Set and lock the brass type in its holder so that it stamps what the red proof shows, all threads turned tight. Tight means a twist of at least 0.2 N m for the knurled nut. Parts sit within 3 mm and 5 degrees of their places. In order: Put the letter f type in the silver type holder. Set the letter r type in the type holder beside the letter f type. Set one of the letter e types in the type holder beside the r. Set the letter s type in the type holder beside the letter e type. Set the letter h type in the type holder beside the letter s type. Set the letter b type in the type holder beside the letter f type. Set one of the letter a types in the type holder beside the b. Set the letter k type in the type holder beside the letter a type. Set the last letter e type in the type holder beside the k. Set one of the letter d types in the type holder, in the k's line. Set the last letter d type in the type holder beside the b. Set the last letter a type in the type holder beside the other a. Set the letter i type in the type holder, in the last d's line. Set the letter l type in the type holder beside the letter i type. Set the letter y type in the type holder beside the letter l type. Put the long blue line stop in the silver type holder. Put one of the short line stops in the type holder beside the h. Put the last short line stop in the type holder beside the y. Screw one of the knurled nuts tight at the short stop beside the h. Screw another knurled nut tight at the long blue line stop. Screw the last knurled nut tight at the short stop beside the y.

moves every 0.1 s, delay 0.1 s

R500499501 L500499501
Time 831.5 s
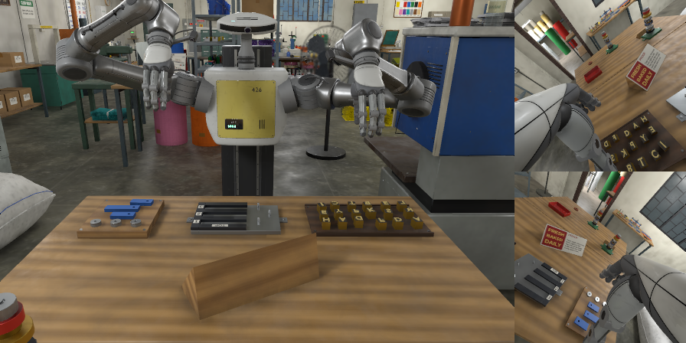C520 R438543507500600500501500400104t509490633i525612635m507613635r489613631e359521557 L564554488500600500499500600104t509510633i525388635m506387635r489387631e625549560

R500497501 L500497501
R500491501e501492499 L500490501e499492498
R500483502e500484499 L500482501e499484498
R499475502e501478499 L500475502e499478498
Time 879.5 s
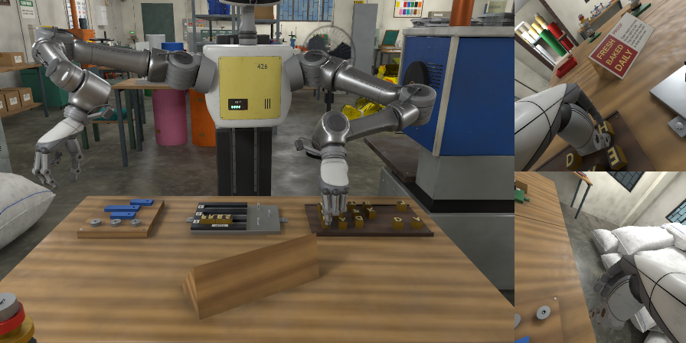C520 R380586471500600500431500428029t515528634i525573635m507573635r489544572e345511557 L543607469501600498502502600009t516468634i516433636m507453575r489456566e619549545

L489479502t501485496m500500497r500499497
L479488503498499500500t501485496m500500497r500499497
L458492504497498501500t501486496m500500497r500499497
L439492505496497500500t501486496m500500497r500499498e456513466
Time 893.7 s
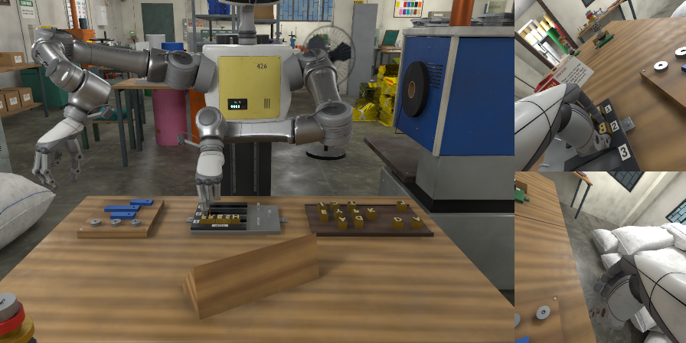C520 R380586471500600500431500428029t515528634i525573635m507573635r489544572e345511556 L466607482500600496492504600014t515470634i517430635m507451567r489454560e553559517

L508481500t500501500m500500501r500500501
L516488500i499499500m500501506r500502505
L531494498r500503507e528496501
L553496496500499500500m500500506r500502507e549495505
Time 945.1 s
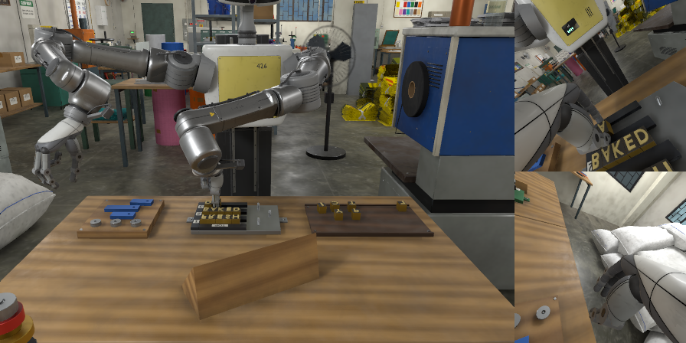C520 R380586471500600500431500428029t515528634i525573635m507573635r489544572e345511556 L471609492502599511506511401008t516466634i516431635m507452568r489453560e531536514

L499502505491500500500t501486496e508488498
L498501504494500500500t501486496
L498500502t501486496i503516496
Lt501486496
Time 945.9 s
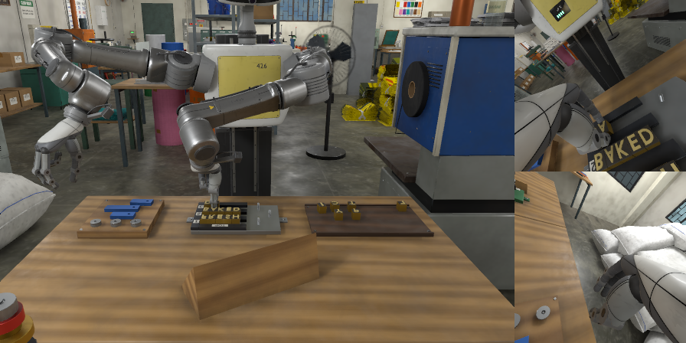C520 R380586471500600500431500428029t515528634i525573635m507573635r489544572e345511556 L470610493502600502506502400009t516466634i517432636m507452568r489453560e533532513

Lt500496499i500504499
Lt500501500i501500500
Li501499500
Lt500501500
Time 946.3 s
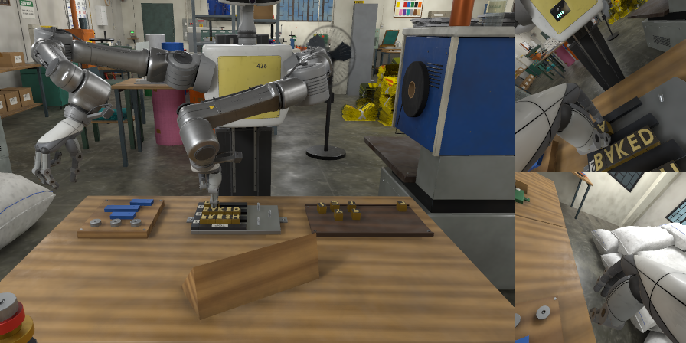C520 R380586471500600500431500428029t515528634i525573635m507573635r489544572e345511556 L470610493502600502506502400011t516468634i517430636m507452568r489453560e533532513

L501496501t500501500i500499500
L501492502t500503500i500497500
L503485502t499503500i499497500
L506481502m500501502r500501502
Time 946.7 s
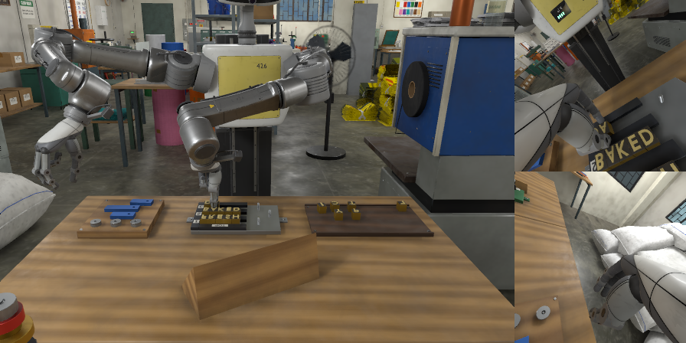C520 R380586471500600500431500428029t515528634i525573635m507573635r489544572e345511556 L470608493502600502506502400014t515470634i517428636m507452568r489453560e535531513

L513484501500499501500t500501500i499500500m500501506r500502505
L523491501501498501500m500502508r500501506e521493497
L546494500501497500500t500499500m500502505r500501506e541491497
L566494500500496500500i500501499m500501504r500501505e561489499
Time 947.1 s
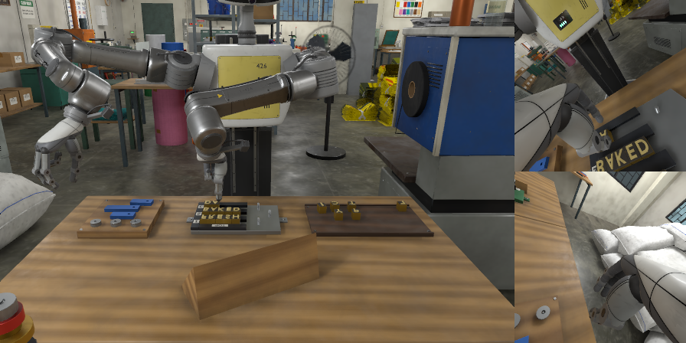C520 R380586471500600500431500428029t515528634i525573635m507573635r489544572e345511556 L477602493501600502508502400015t515471634i516427636m507454575r489455566e547526512

L576494500500495501500r500501504e569491503
L577496501501495501500m500500502e567495509
L577500501501495500500i500501500m499499502e563497514
L576504500501495500500e557497517
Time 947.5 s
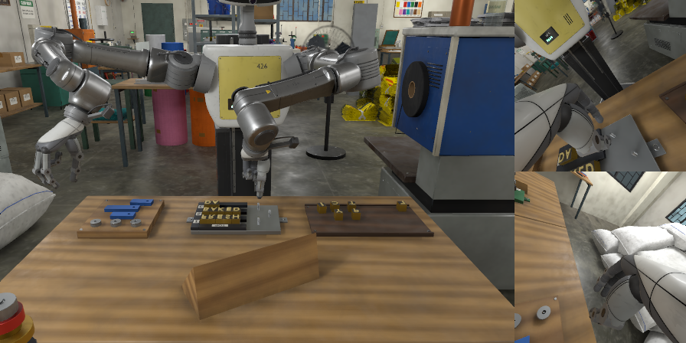C520 R380586471500600500431500428029t515528634i525573635m507573635r489544572e345511556 L509601493500600502515502401013t515470634i516427635m507455578r489456571e577522516

L574506500501495500500m500499502e552501519
L570507500501496500500e545501520
L554506501500497499500
L533504501500498499500
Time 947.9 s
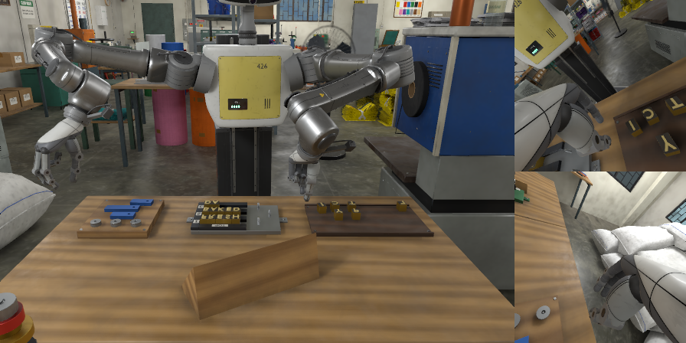C520 R380586471500600500431500428029t515528634i525573635m507573635r489544572e345511557 L538603493499600502521503402013t515470634i517428635m507454580r489456571e597521525

L515501501
hold
hold
hold
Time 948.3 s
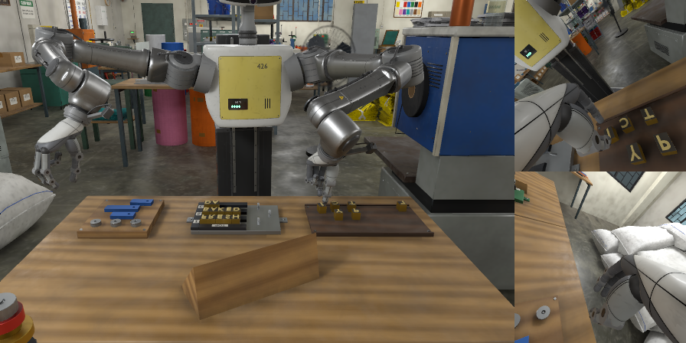C520 R380586471500600500431500428029t515528634i525573635m507573635r489544572e345511557 L544604493500600502523502403013t515470634i517428635m507454580r489456571e599522526

L500506501500501500500
L499512500500502500500
L499515500
L500513501
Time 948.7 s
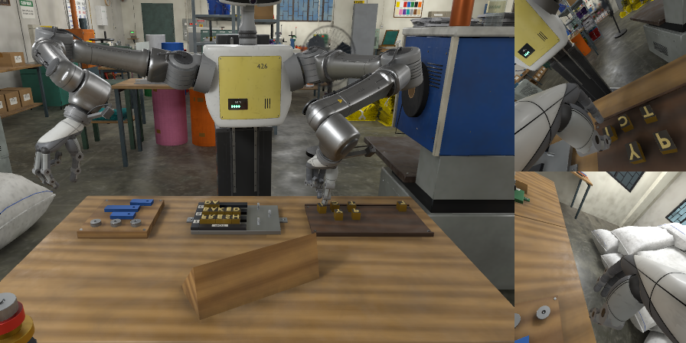C520 R380586471500600500431500428029t515528634i525573635m507573635r489544572e345511557 L544607493500600503521503402013t515470634i517428635m507454580r489456571e597525525

L501509502
L501504502
L501501501
hold
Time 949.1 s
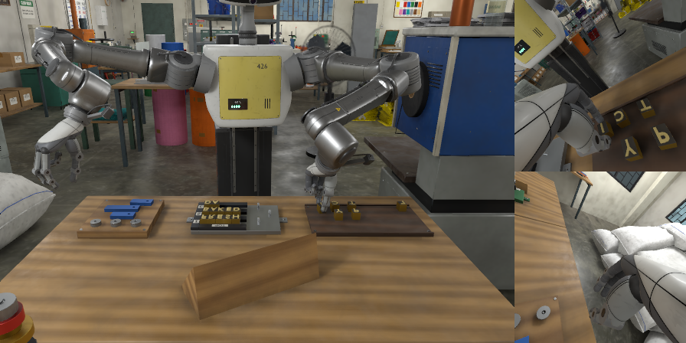C520 R380586471500600500431500428029t515528634i525573635m507573635r489544572e345511557 L544611493500600503521503402013t515470634i517428635m507454580r489456571e597527525

hold
Lt500498500i499501500
Lt501495500i500505500
Lt501495500
Lt500498500i500505500
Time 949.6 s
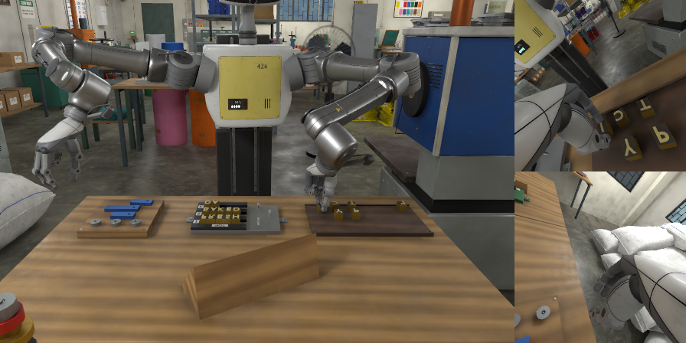C520 R380586471500600500431500428029t515528634i525573635m507573635r489544572e345511557 L544611493500600503521503402010t515468635i516430636m507453580r489456571e597527525

Lt501495498i501505498
Lt501489497i502510497m500500497r500500497
L501495501t501484495i502513495
L500489501t501485496i502513496m500500496r500500497
L499480501t501486496m500500497r500500497e499486501
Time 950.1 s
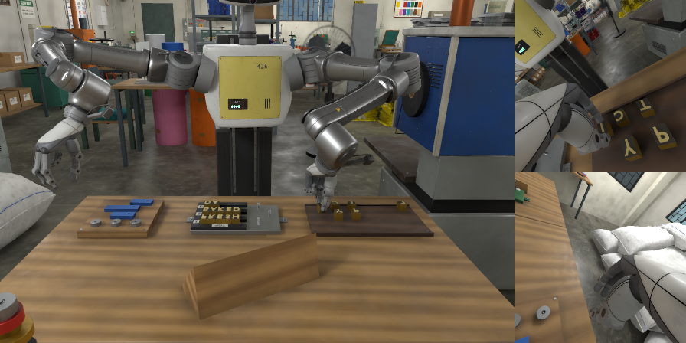C520 R380586471500600500431500428029t515528634i525573635m507573635r489544572e345511557 L544610493500600503521503402008t516467634i517432635m507453577r489456568e598526525

L496474502t501486496i502513496m500500497r500500497
L489480501500501501500t501486496m500500497r500500497
L480490501501502501500t501486496m500500497r500499497
L461494500503502500500t501486496m500500497r500499497e468502484
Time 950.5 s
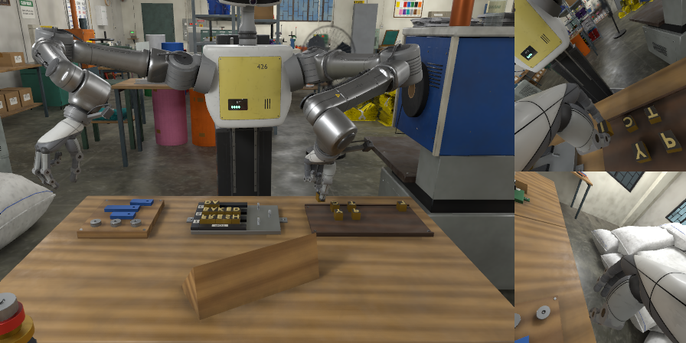C520 R380586471500600500431500428029t515528634i525573635m507573635r489544572e345511557 L540602493499600502520503402008t516467634i517432635m507453573r489456564e595521524

L444493500504503500500t501486496m500500497r500499497e454504479
L434494501504504500500t502486496m500500497r500499498e444509477
L433496501504505501500t502486496m500499498e442511482
L434499501504504501500t502486496m500499498r500499499e437513484
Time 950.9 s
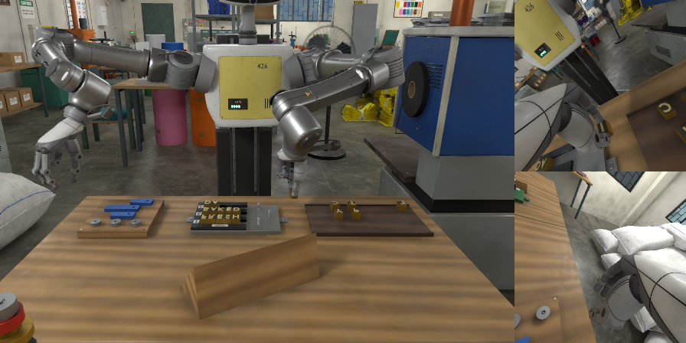C520 R380586471500600500431500428029t515528634i525573635m507573635r489544572e345511557 L516600492500600508515508401008t516467634i517432635m507453569r489454561e574524515

L435502501504504501500t502486496m500498499e433515488
Re500503498 L436504501503504501500t502486496e431517494
L440506501503504500500t502486496e432518500
L455505501502503500500e444515503
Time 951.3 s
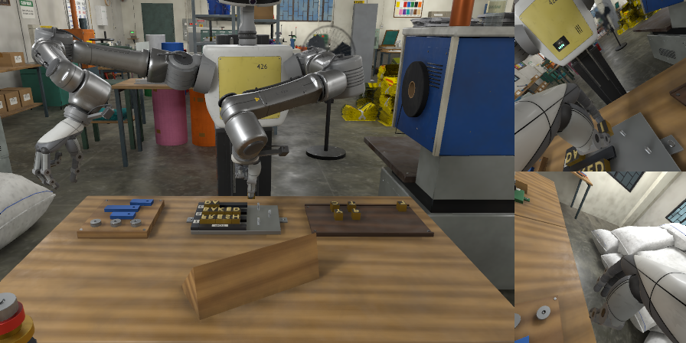C520 R380586471500600500431500428029t515528634i525573635m507573635r489544572e345511556 L488601492500599515509515401009t516467634i517432635m507451568r489454560e546530512

L473503501e464509504
Re501505497 L489501501
L498499501499500501500
hold
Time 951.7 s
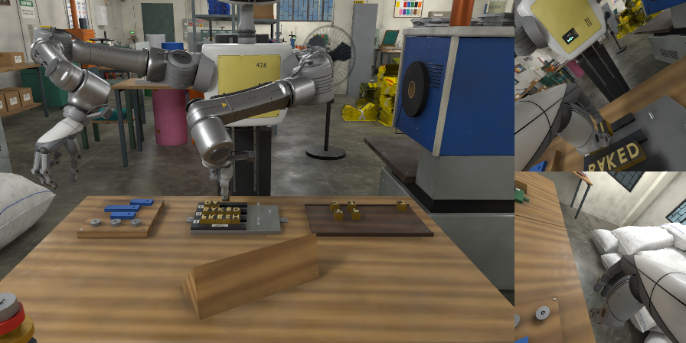C520 R380586471500600500431500428029t515528634i525573635m507573635r489544572e345511556 L477603492500599517507516402009t516467634i517432635m507451568r489454560e537533513

hold
L499507502499500499500
L498514502499500498500
L499513502
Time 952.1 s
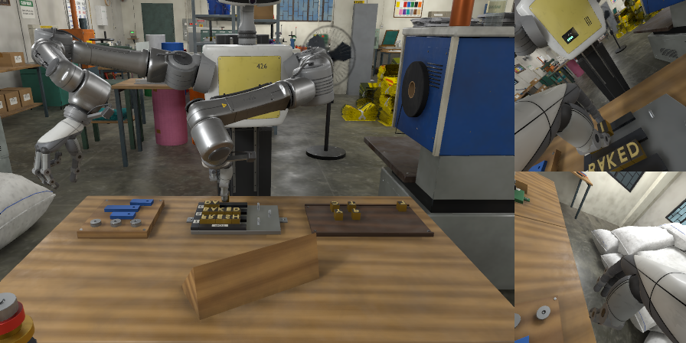C520 R380586471500600500431500428029t515528634i525573635m507573635r489544572e345511557 L477606492502599516507516401009t516467634i517432635m507451568r489454560e535534513

L500507501
L500503501
L501501500499500500500
L501501501495500500500e499495499
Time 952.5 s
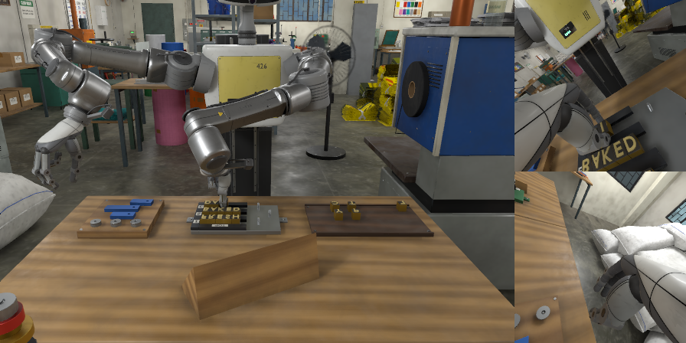C520 R380586471500600500431500428029t515528634i525573635m507573635r489544572e345511556 L476608492502599515507515401009t516466634i517432635m507451568r489454560e534536513

L500501503492500500500
L499501504490500500500
L499502504491500500500
L498501503494500500500
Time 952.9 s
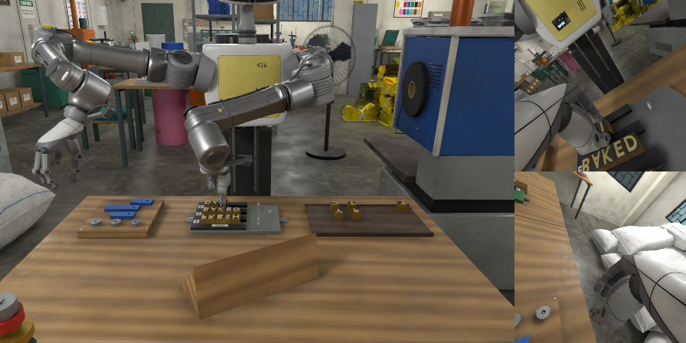C520 R380586471500600500431500428029t515528634i525573635m507573635r489544572e345511556 L476609492503600505507504400009t516466634i517431635m507451568r489454560e538532512

L498500502
hold
hold
hold
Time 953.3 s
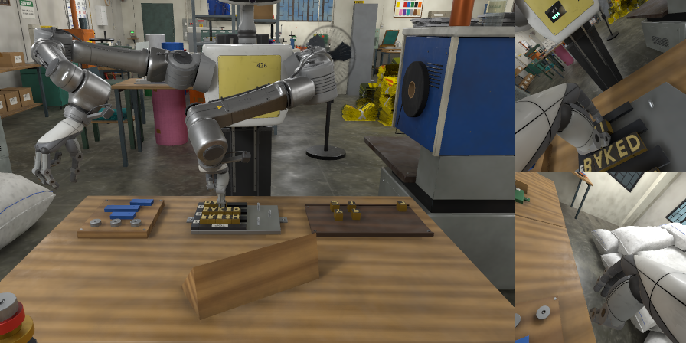C520 R380586471500600500431500428029t515528634i525573635m507573635r489544572e345511556 L475610493503600501507501400009t516466634i517431635m507451568r489454560e538531512

Lt501493498i501507498
Lt500499500i500501500
Lt500501500i500499500
Lt500501500
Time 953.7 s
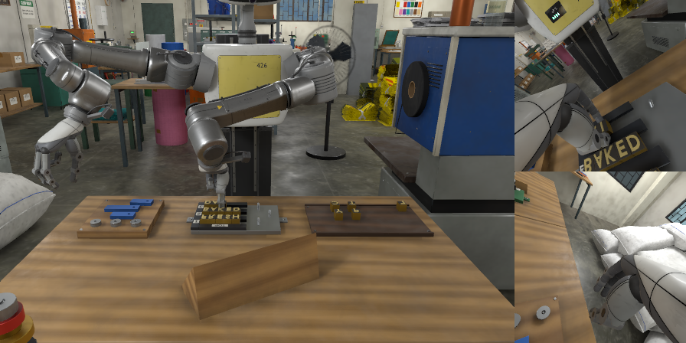C520 R380586471500600500431500428029t515528634i525573635m507573635r489544572e345511556 L475610493503600501507501400011t516467634i516429635m507451568r489454560e539531512

L500497502t500501500i500499500
L501493502t500501500
L503485501t500501500
L506480501e503487499
